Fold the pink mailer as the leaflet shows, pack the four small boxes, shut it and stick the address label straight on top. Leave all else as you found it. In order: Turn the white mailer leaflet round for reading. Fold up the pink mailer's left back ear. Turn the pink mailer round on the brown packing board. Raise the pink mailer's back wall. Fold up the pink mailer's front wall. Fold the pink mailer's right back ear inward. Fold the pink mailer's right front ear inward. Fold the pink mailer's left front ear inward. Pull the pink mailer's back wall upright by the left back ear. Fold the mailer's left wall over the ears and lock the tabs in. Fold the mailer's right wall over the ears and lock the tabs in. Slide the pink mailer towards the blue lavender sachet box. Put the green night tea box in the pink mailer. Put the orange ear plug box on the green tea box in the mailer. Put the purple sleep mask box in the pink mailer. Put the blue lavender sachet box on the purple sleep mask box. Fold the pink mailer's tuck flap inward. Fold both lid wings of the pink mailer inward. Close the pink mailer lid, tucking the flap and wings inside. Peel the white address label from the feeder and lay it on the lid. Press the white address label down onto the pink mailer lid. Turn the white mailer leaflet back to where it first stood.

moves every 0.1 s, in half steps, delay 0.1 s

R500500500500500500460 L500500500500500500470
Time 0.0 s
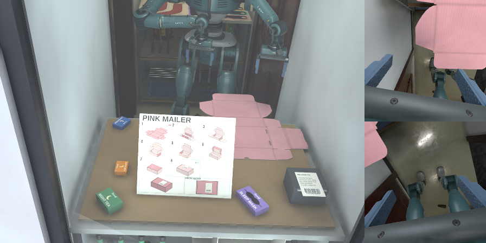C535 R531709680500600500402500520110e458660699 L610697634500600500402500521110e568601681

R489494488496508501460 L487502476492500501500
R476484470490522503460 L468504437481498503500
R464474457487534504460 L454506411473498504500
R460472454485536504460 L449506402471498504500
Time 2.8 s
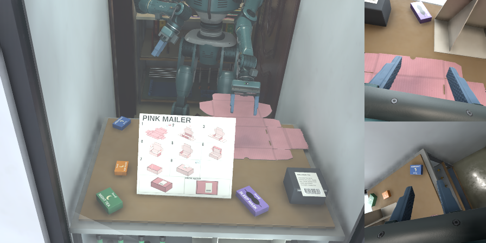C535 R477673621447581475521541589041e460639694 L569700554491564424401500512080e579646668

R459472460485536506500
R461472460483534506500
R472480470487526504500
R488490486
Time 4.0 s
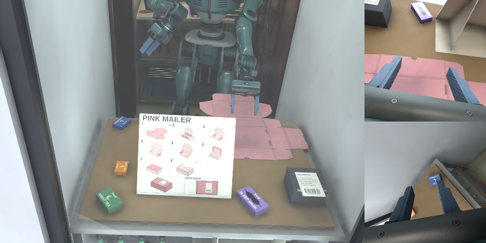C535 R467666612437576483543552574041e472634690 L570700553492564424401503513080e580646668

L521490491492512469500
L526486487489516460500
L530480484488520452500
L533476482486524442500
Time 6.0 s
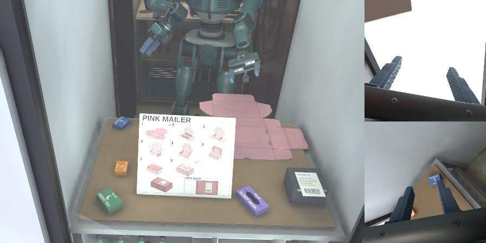C535 R467666612437576483543552574041e472634690 L559653540483502402583446484080e578651669

L418498521475532359500e494498503
L426516524473530357500e494506503
L436526524473530359500e494502503
L446536525473530359500
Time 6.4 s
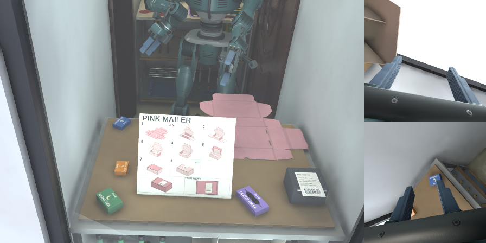C535 R467666612437576483543552574041e472634690 L543654545467512406493401490080e577650670

L456540524473530359500
L469546522475530361500
L481544520476530364500
L494542517478528366500
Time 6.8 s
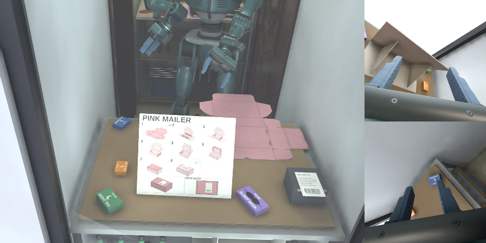C535 R467666612437576483543552574041e472634690 L535663549468530410412454515080e575651670

L502538516478526368500
L508532515479524372500
L512524514481520376500
L515514510482518380500
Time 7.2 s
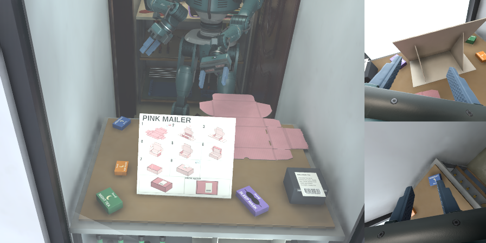C535 R467666612437576483543552574041e472634690 L536670553486539409417546533080e574653671

L517506510483516387500
L517498510484514393500
L515496510486510397500
L511488508487508403500
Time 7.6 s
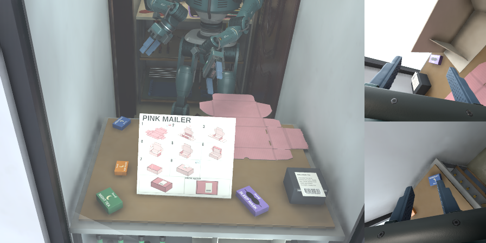C535 R467666612437576483543552574041e472634690 L539671555505532405482594530080e573655672

L507484509488506410500
L505482511489504418500
L503482510488502426500e502504500
L501480510489500434500e502502498
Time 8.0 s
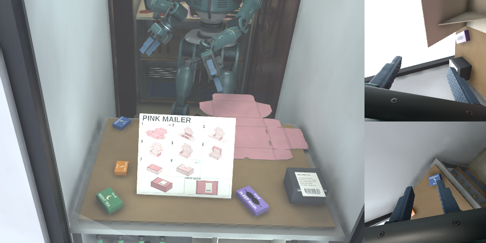C535 R467666612437576483543552574041e472634690 L541668557517516403544587522080e572656673

L508480503491498460500e505496497
L515480492494496497500e509488495
L524480487497496520500e512484487
L522486487499496524500e511484493
